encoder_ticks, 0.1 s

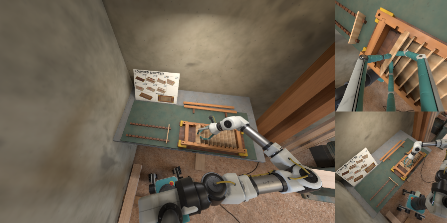R joints 76 102 -84 119 -68 60 -62, 385 -333 84, 19 44 -88, -29 -83 -48, 17, tips 0 -5 197, 17 10 200, -18 10 199. Torso joints 289. Base. Camera 115 -25 998, 50 -10 -86, -21 -98 -1
2915,3209,1092,3398,1271,2736,1344,17,0,-5,197,17,10,200,-18,10,199,289,0,0,2048

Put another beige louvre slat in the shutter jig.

2910,3202,1088,3401,1263,2724,1351,2,0,5,193,15,3,198,-16,3,198,289,0,0,2048
